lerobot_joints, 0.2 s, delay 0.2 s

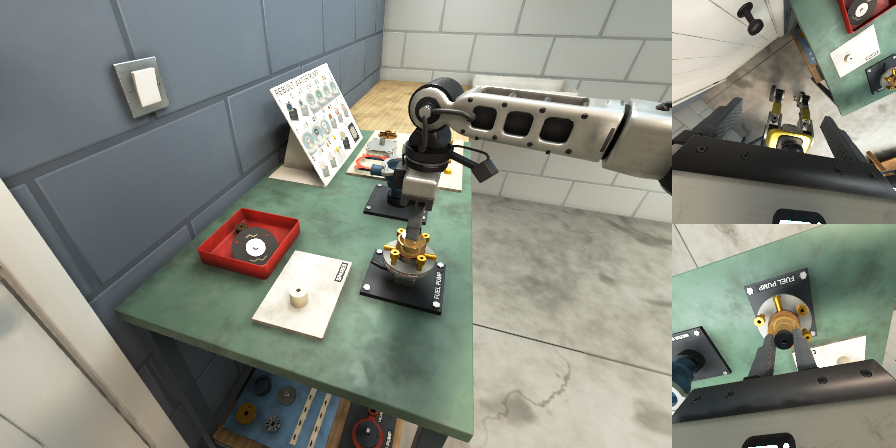R joints 97 63 -96 93 -87 90 166, 461 -349 134, 0 0 -100, -70 72 0, 25. L joints 156 22 -124 78 -33 104 -136, 380 136 457, 0 0 -100, 0 -100 0, 110. Torso joints 433. Base. Head -25 36. Camera 119 -37 462, 73 -34 -59, -42 -91 0
{"right_j1.pos": 96.7, "right_j2.pos": 62.7, "right_j3.pos": -96.0, "right_j4.pos": 93.5, "right_j5.pos": -87.1, "right_j6.pos": 89.8, "right_j7.pos": 166.4, "right_grip.pos": 23, "left_j1.pos": 156.4, "left_j2.pos": 22.0, "left_j3.pos": -124.1, "left_j4.pos": 77.7, "left_j5.pos": -32.7, "left_j6.pos": 103.8, "left_j7.pos": -136.3, "left_grip.pos": 100, "t1.pos": 432.9, "forward.pos": 0.0, "left.pos": 0.0, "turn_left.pos": 0.0, "pan.pos": -25.0, "tilt.pos": 36.0}

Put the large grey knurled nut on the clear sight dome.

{"right_j1.pos": 96.2, "right_j2.pos": 62.7, "right_j3.pos": -95.5, "right_j4.pos": 93.6, "right_j5.pos": -87.4, "right_j6.pos": 89.8, "right_j7.pos": 154.2, "right_grip.pos": 33, "left_j1.pos": 156.4, "left_j2.pos": 22.0, "left_j3.pos": -124.1, "left_j4.pos": 77.6, "left_j5.pos": -32.7, "left_j6.pos": 103.8, "left_j7.pos": -136.3, "left_grip.pos": 100, "t1.pos": 432.8, "forward.pos": -0.1, "left.pos": 0.0, "turn_left.pos": 0.0, "pan.pos": -25.0, "tilt.pos": 36.0}
